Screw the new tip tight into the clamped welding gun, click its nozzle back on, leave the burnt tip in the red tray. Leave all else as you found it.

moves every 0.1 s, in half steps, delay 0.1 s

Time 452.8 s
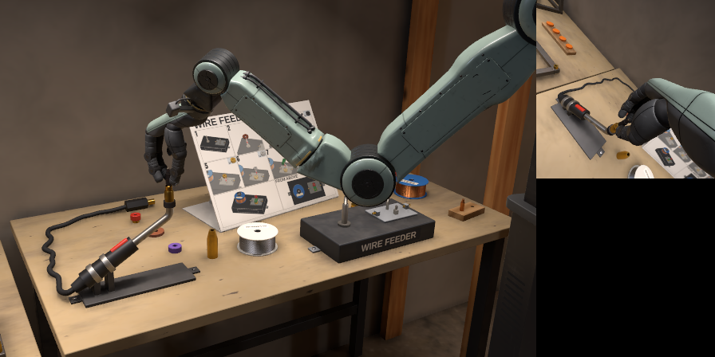C521 R449609542499600499425500566017t520538649i530574650m508574649r487548580e546596512

R500500498500584498500
R500500500500582498500
R500500500502576496500
R500498498502546496500
R500498498500516498500
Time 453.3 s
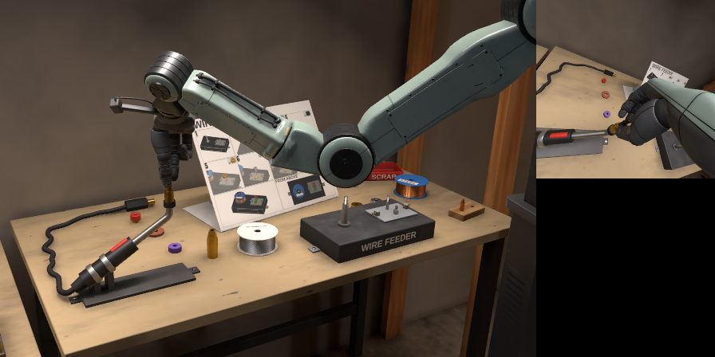C521 R449609542499600500501500600017t520538649i530574650m508574649r487548580e533583507

R502500500500502500500
hold
hold
Rt500503500i500498500m500499501
Rt500506500i500495500m500496501
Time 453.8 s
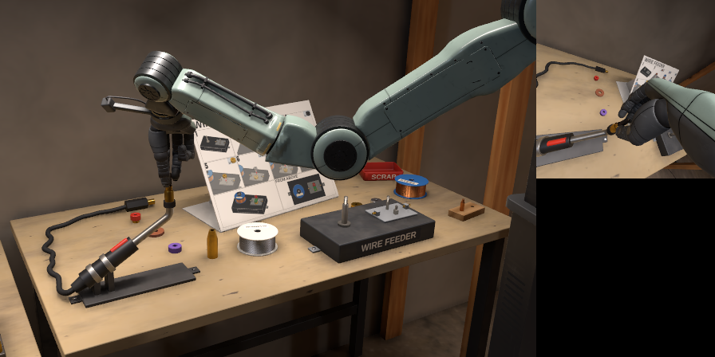C521 R449609541500600500508500600017t520538649i530574650m508574649r487548580e531581506

Ri500495500m500495500
Rt500506500i500494500m500494500
Rt500505500i500494500m500494500
R500500502500498500500t499500500i500494500m500495500
R500502502t500502499
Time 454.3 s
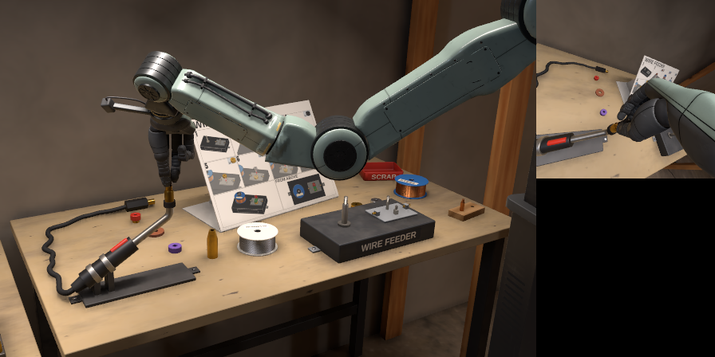C521 R449609541500600500508500600004t520544649i530567650m508568650r487548580e531581506

R502502502500498500500t500508497i500498498m500498498r500500499
R502500500500486500500t501513496i499498498m499497498r500500497
R500500500500470500500t501516495i499497498m499495497r500500496
R500500502500448500500
R502500502500428500500t501513496i499495499r500500496
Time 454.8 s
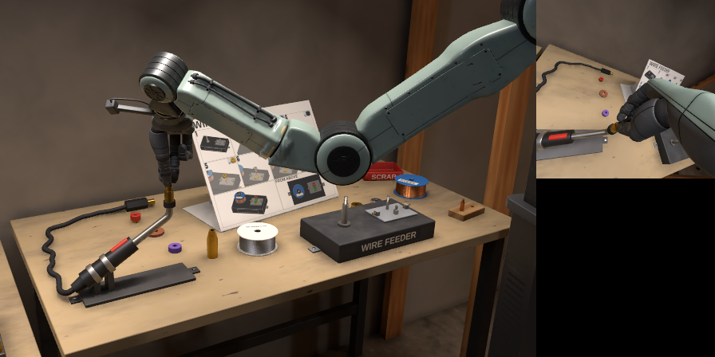C521 R448609541500600500499500600000t520546649i530564649m508566650r487548578e534584506

R502500504500420500500
R500500504500416500500i499495498r500500497
R500500504500416500500t500513496i499496498r500501497
R498500504498416502500
R498500502498416502500r500501497
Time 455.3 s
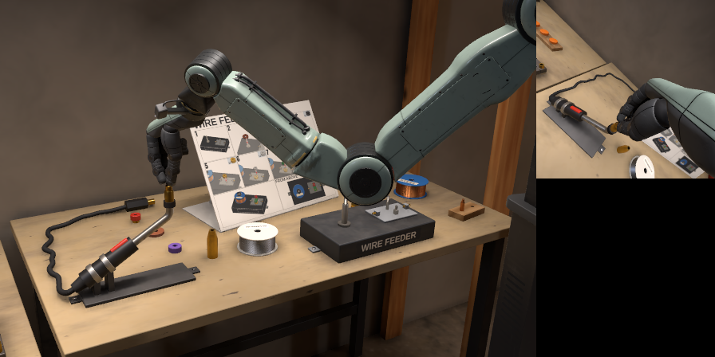C521 R449609541501600501429500570000t520546649i530563649m508565649r487548572e546596512

R498500502500418502500
R498500502500418502500r500501497
R496500502498418500500
R496500502498418500500
R496500502498418500500r500502499
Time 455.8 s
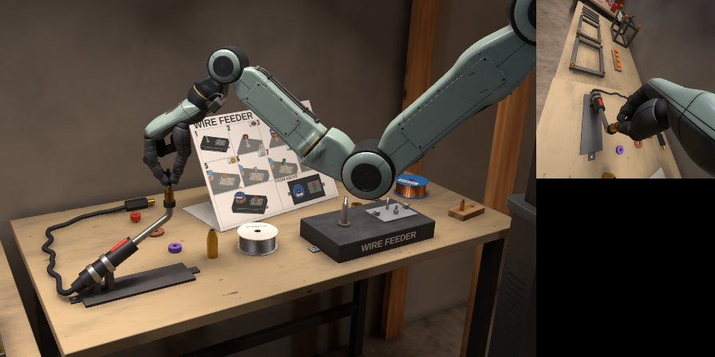C521 R449609541501600501400501499000t520546649i530563649m508565649r487550568e549596523

R496500500498418500500
R496500500498418500500
R496500500498420500500
R496500498498426500500
R496500498498436500500
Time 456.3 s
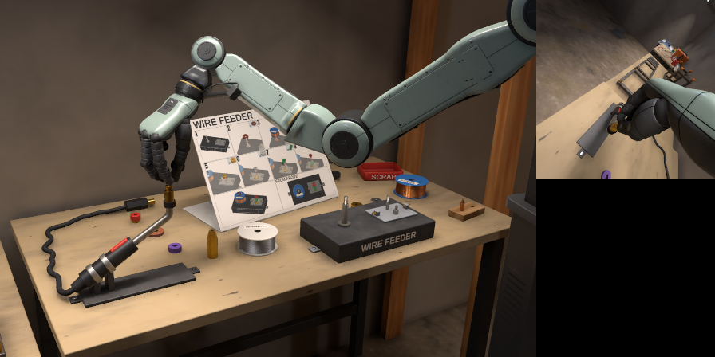C521 R449609542501600501424501435000t520546649i530564649m508565649r487552567e540583534

R496500498498442500500t499513495m500497498
R496500496498446500500
R496500496500452500500
R498500496500464500500
R498500496500474500500
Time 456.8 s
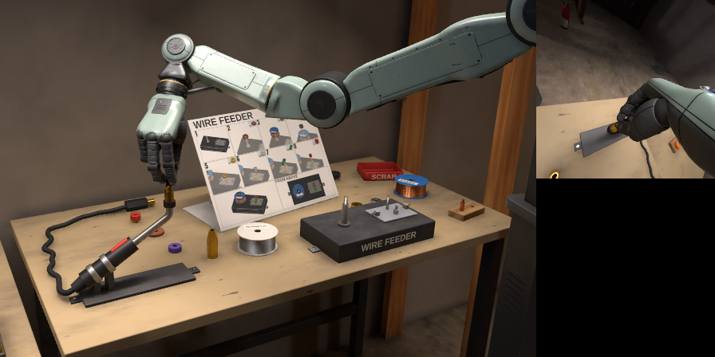C521 R449609542500600500476500403000t520546648i530564649m508565649r487552567e529565539

R496500496500476500500
R498500494500476500500
R498500494500476500500
R496500496500476500500
R498500494500480500500
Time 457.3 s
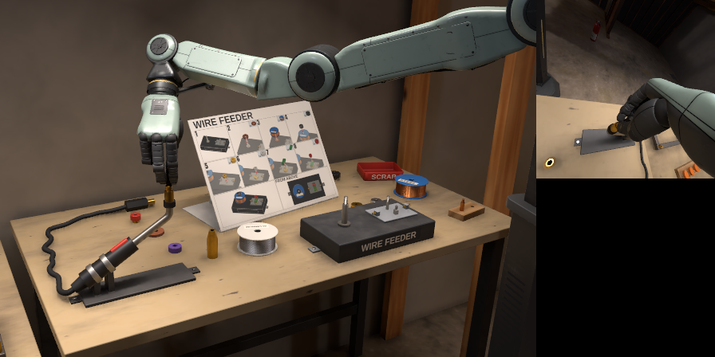C521 R449609542500600500499500400000t520546648i530564649m508565649r487552567e523552540

hold
hold
hold
hold
R500500498
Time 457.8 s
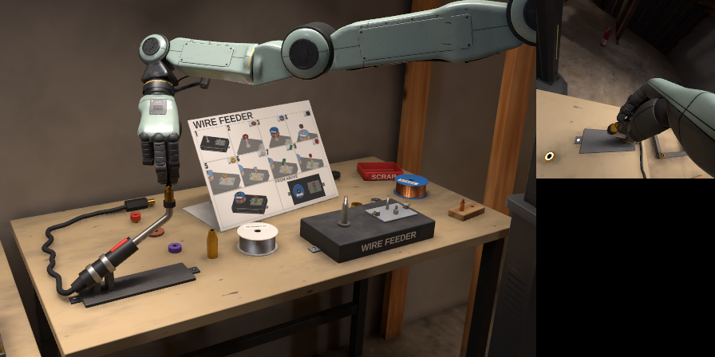C521 R449609542500600500508500400000t520546648i530564649m508565649r487552567e520543540

Rt498513496m500497499
hold
hold
R498500496t499508497i499498499m500497499
R498498494t500502500i500499500m500499500
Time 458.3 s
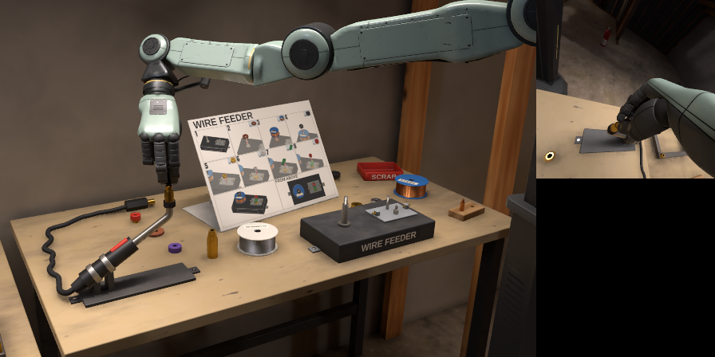C521 R449609542500600500508500400000t519547649i530564649m508566649r487552567e520543540

Rt500499500i500501500m500500499
R498500494500502500500m500501500
R498500496500510500500t500500499i500502500m500502500
R498500496500520500500t500500499m500502500
R500500498500526502500t500498499i500504500m500504500
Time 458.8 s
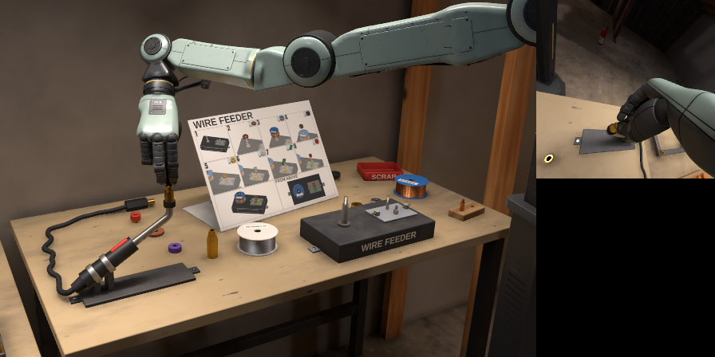C521 R449609542500600501502501400004t520543649i530565649m508567649r487552567e521547540

R500500498500532502500t499495499i500509500m500506500r500498504
R500500498498538500500t499494500i500510500m500506501r500497507
R502500500498540500500i500506501r500497509
R502500500500540500500t500499500r500498508
R502500500500544500500t500501500i500499500
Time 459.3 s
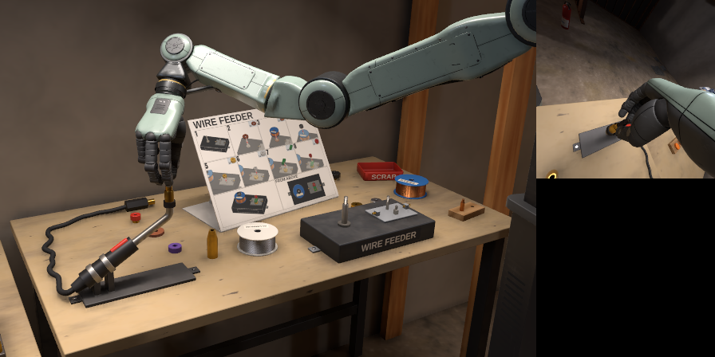C521 R448609541500600500472500404018t519537648i530575650m508573650r487549574e529567539

R500500500500554500500r500500503
R500502500500564500500
R500500500500568500500
R502500500500572500500r500500501
R500500498500578502500
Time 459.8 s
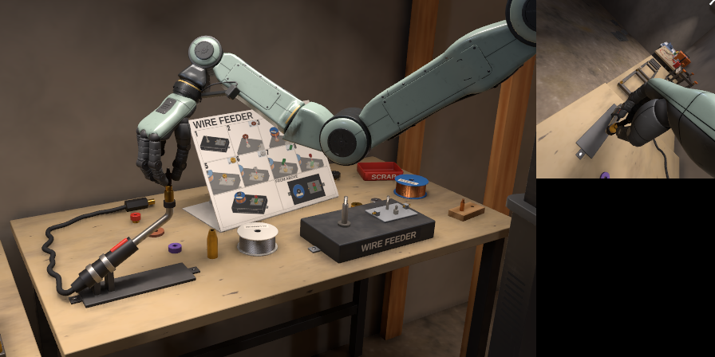C521 R449608542500600500422501438017t519538648i530574650m508574650r487548579e540584534

R500502498500580502500
R500500500500580500500
R500500498500582500500
R500500498500582500500
R500502500502580498500
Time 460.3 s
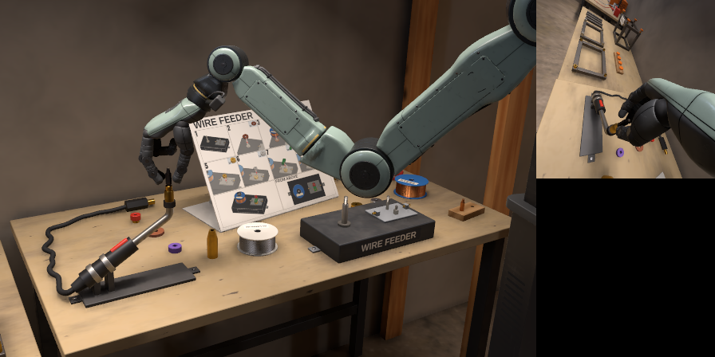C521 R449609541500600499401500511017t519538648i530574650m508574650r487548580e549596523

R500502500502580498500
R500502498502582498500
R500500498502582498500
R498500498502582498500
R498500500502584498500
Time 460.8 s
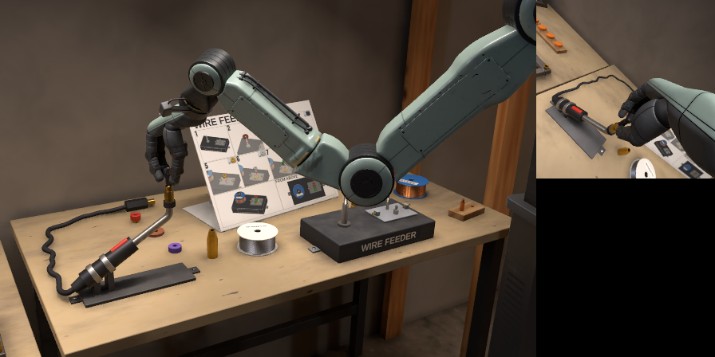C521 R449609541499600499438500578017t519538648i530574650m508574650r487548580e546596512

R500502500502584498500
R500500498500582498500
R500500498500572498500
R500498498502542498500
hold
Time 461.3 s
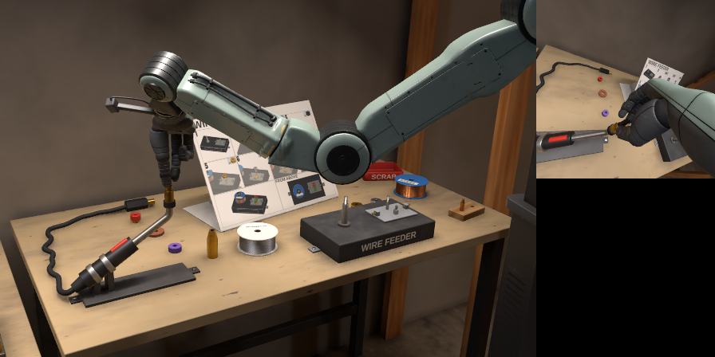C521 R448609541499600500505500600017t519538648i530574650m508574650r487548580e533583507

R502498502500502498500
hold
R500500500
hold
Ri500501500
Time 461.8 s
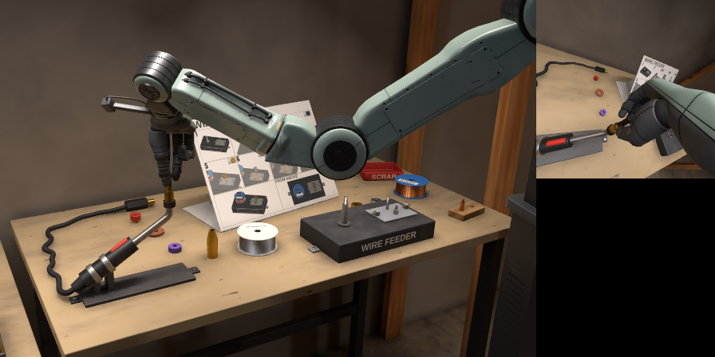C521 R449609542500600500508500600017t519538648i530574650m508574650r487548580e531581506

Rt500503500i500498500m500496500
Rt500504500i500496500m500495500
Rt500504500m500495500
Rt500504500i500496500m500495500
Rt500504500i500496500m500495500
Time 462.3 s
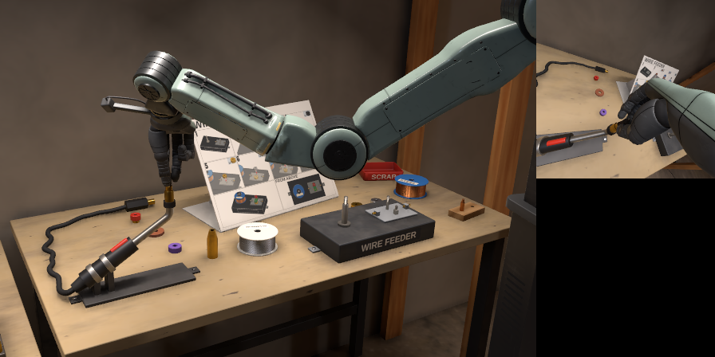C521 R449609541500600500508500600009t519542648i530571650m508569650r487548580e531581506

R500500500500498500500t500504500i500496500m500495500
Rt500499500i500496500m500495500
Ri500496500m500499499
R500500500500492500500i500496500
R500500500500478500500t500503499i500500499m500498499
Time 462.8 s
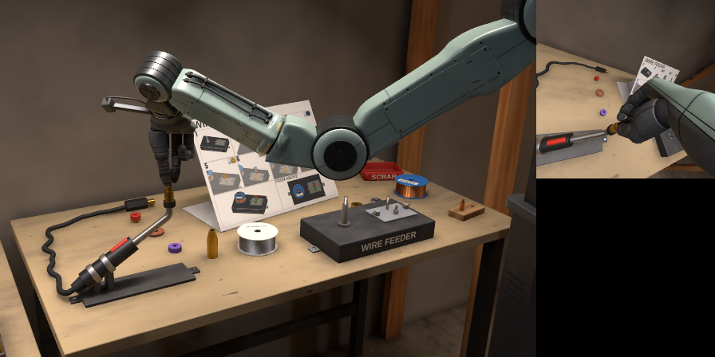C521 R449609542500600500506500600004t519542649i531565650m508564650r487548580e531581506

R500500500500456500500t501507498i500499499m500495498r500500498
R500498500500434500500r500500496
R500498500500422500500t501508498i499498500m500495498
R500498500500418502500t500509498i499498499r500500496
R500500500498418502500t500510497i499497499m500495498r500500497
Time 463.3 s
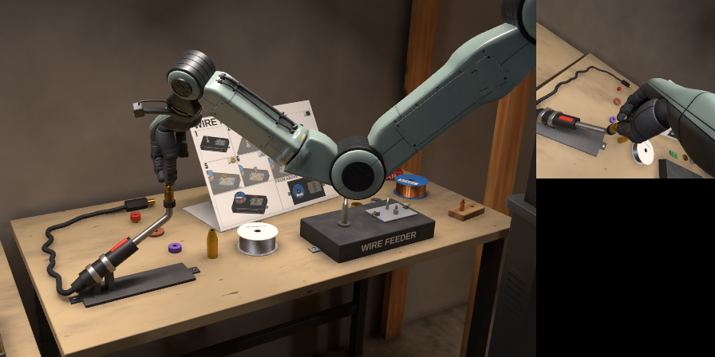C521 R449609541501600500460500591001t521544648i531565649m508563650r487548577e540591509

R500500500498418500500t500512497m500495498r500500497
R500500500500418500500t500512496i499496499m499494497r500500497
R498500500500418500500r500501497
R498500500498418500500r500501497
R498500500498418500500r500501497
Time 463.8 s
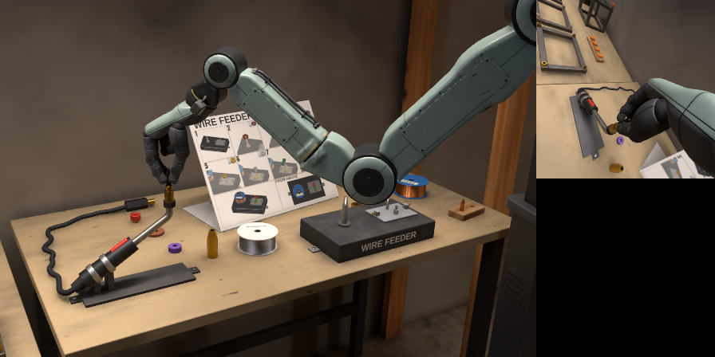C521 R449609541501600501404500528000t521545648i530564649m508562650r487549571e549597518

R498500500498420500500
R498500500498420500500r500501498
R498500500498418500500
R498500500498418500500
R498500498498420498500t499513496r500502499
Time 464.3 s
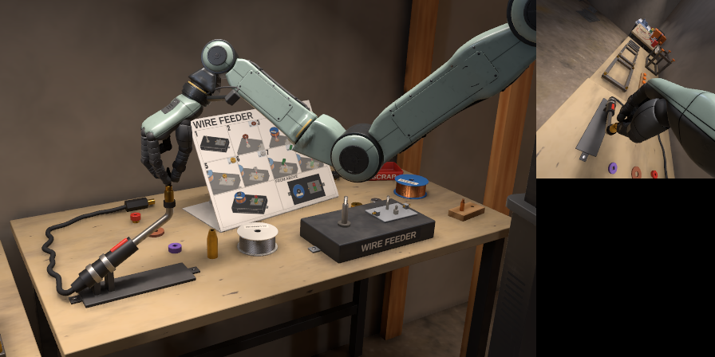C521 R449609542499600501412500452000t521544648i530564649m507561649r487550568e545591530

R498500498500424498500
R498500498500432498500
R498500498500440498500
R498500498500444498500
R498500498500448498500m500497499
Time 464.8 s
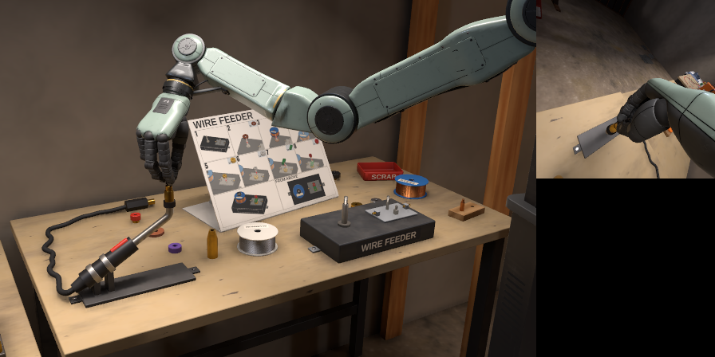C521 R449609542499600500460500408000t521545649i530564649m507561649r487552567e534574537

R500500496500460498500
R498500496500472498500
R498500496500476498500
R500500496502476498500
R498500496502476498500
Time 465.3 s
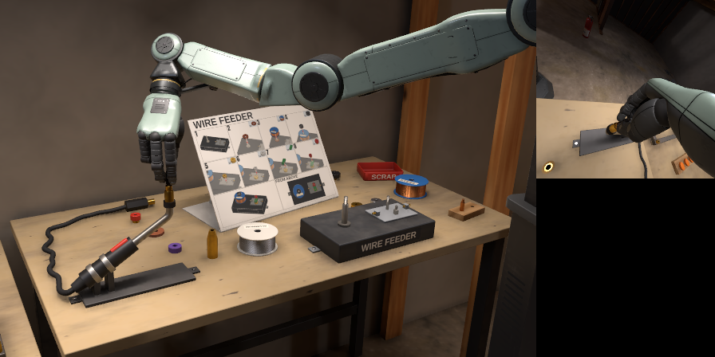C521 R449608542499600500492500400000t521545648i530564650m507561649r487552567e526558539

R498500496500476498500
R500500496500482498500t498512496
R500496496502490498500
R500494496
R500492496
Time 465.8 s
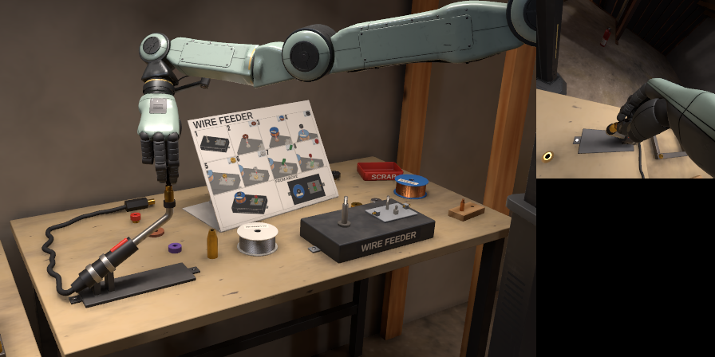C521 R449608542499600500508500400000t521545648i530565650m508561649r487552567e521544540

R500488496
R500484496
R500482494t497511496i499495498
hold
hold
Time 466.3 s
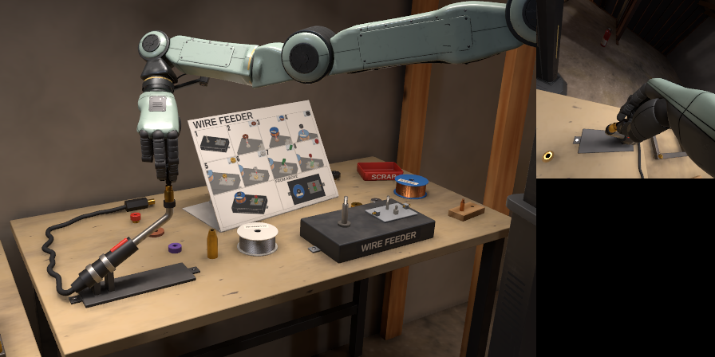C521 R448607542500600500508500400000t520545648i530565650m507561649r487552567e521545540

R502494496
R502500496
R500504496
R500508496
R502508496
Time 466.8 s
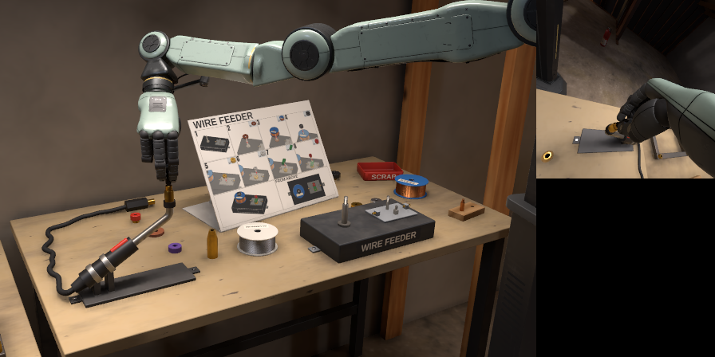C521 R448607542499600500508500400000t519546648i530565650m507561649r487552567e520544540

hold
hold
R498500500500500500500
hold
R500502498
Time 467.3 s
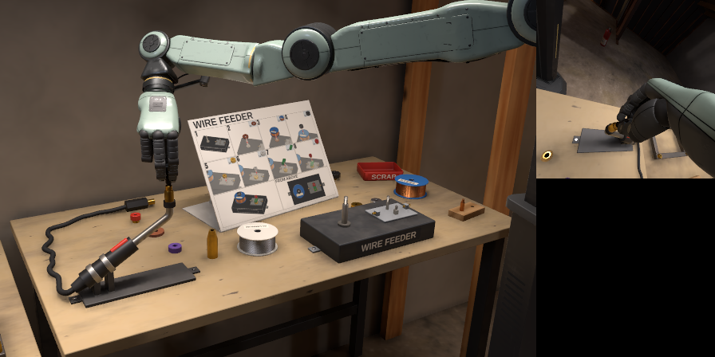C521 R448607542499600500508500400000t519546648i530565650m507561649r487552567e520543540

R500502498
R498500500500500500500t500510497i499494498
hold
hold
hold
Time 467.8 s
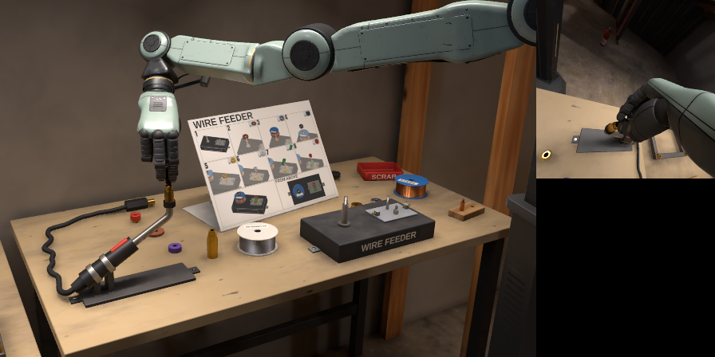C521 R448607542498600500509500400000t519546648i531565650m508561650r487552567e521544540

R500502498t500509497i498494497
R502504496502502496500t500504499i499497499m500499499
R504508494t500499500i500501500m500501500
hold
R502506496500502496500i500501500
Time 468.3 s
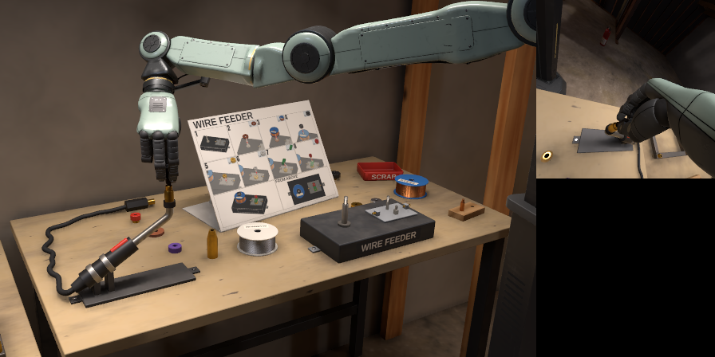C521 R448608542499600500508500400000t519545648i531565650m507561649r487552567e521545540

R502504498500512496500t500500499i500501500m500502500
R502502498500520498500t500500499i500502500m500503500
R502502500500526500500t500496499i500506500m500507500r500499501
R502502500500534500500t500493500i500509500m500511500r500498506
R504502500500540500500t500492500r500497508
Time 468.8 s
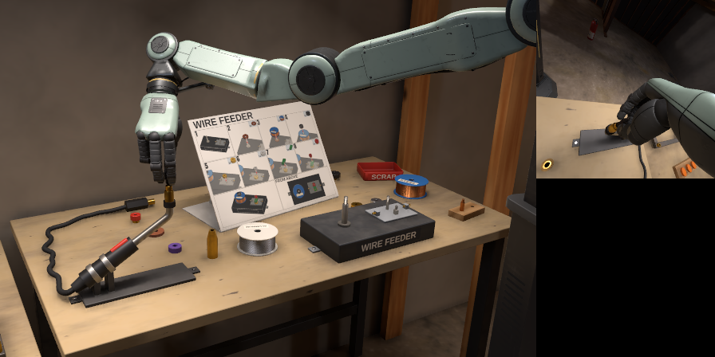C521 R448608542500600500491500400007t519542648i531570650m507566649r487552568e524555539

R504500500500540500500t500496501i500503500r500497508
R502500500500540500500t500500501m501502501r500499506
R500500500500546500500t500503501r500500504
R500502500500556500500r500500503
R500502500500564500500
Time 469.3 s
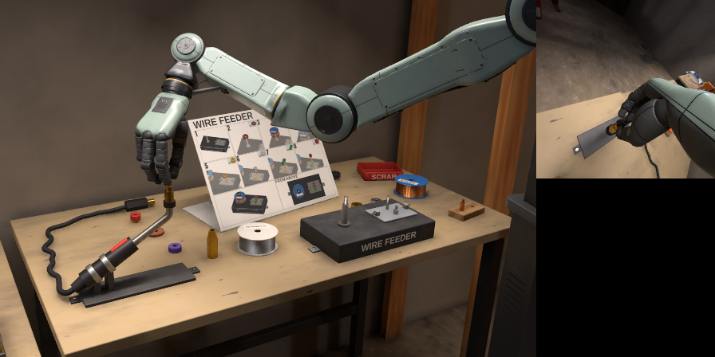C521 R448608542500600501450500413018t519537649i531575650m508574650r487549578e533573537

R502500500498568500500
R502500498498572500500
R500500498500570500500
R500500498500542500500
hold
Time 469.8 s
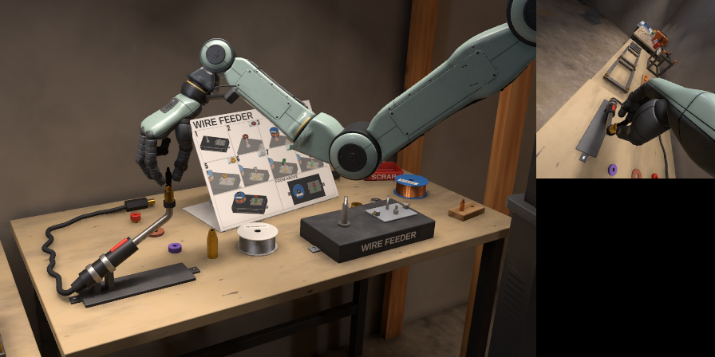C521 R449608541500600500410500456017t519538649i531575650m508574650r487548579e544590530

hold
hold
Rt500503500i499499501m500497500
Rt500506500i499496501m500494500
R500500500i500495500
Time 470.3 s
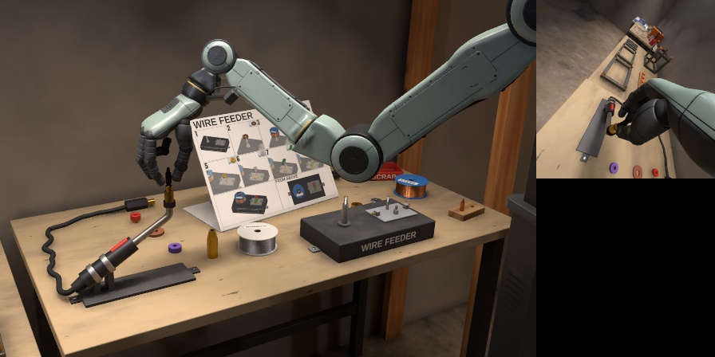C521 R449608541500600500408500461015t519540649i531574650m508573650r487548579e545591529

R500502500t500506500i500493500m500494500
Rt500500499i500493499m500494499
Rt500500499m500494499
Rt500503499m500499499
R500502500500496500500t501510498i500498499m499499499r500500499
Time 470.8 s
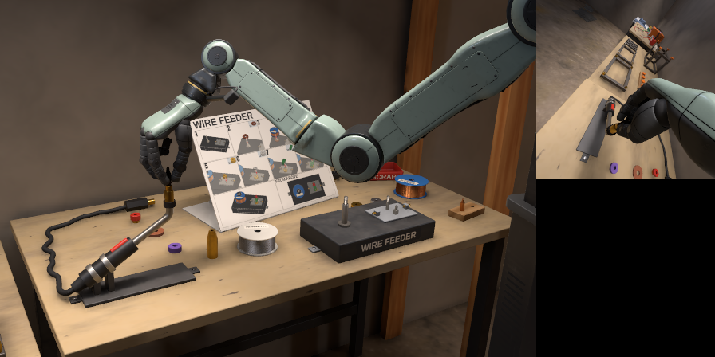C521 R449609541500600500408500461004t519542649i531565650m509565650r487548579e545591529

R500500500500486500500t501514497i499497499m499498499r500500496
R500500500500472500500m499497499
R498500500500450500500t501513496i499497499m500495498r500500496
R496500500500430500500t501513496i499496498m500494497r500500497
R496500498500426500500r500500497
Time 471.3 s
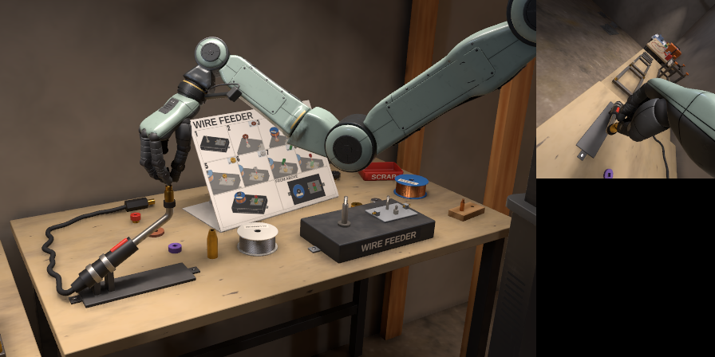C521 R449609542500600500419500441000t520545649i530564649m508565650r487548575e542587533

R498500498500434500500r500500497
R498500498500442500500m500496498r500501497
R498500498500446500500r500501497
R498500498500452500500
R498500496500464500500r500501497
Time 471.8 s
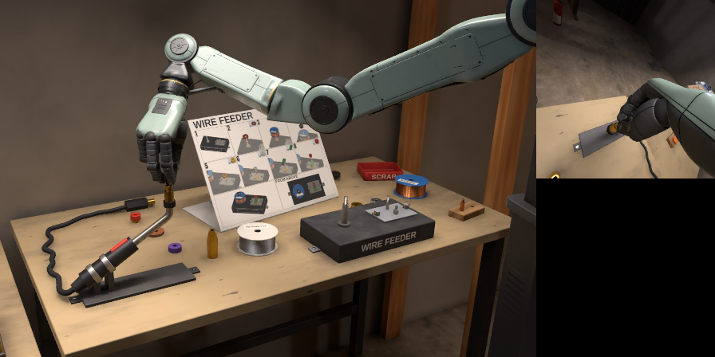C521 R449609542500600500467500406000t520545649i530564649m508564649r487549571e531569538

R498500496500474500500
R498500496500476500500
R498500496500476498500t499513496r499502499
R498500496500476498500
R498500498500478500500
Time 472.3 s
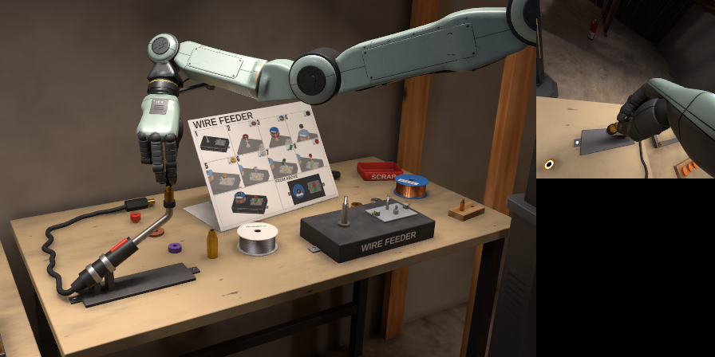C521 R449609542500600500497500400000t520545649i530564649m508564649r486551567e524555539

R500500496500480500500
R500500496500488500500
hold
hold
R500500500
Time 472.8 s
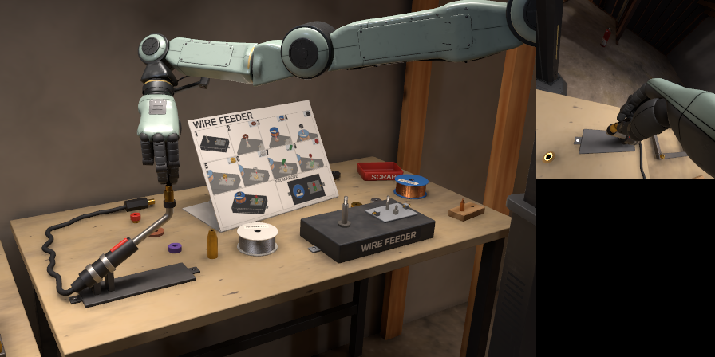C521 R449609542500600500508500400000t520546649i530564649m508564649r486552567e520543540

hold
R500500498
hold
hold
R500500496t500506498i500498500m500497499
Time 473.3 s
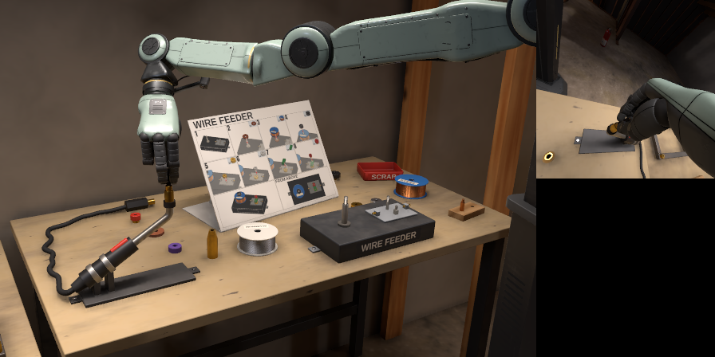C521 R449609542500600500508500400000t520546649i530564649m508565649r486552567e520543540

Rt500499500i500499500m500499500
R498500496i500501500m500501500
R498500496500502500500
R500500498500510500500t500500499i500502500m500502500
R500500498500518500500i500502500m500502500
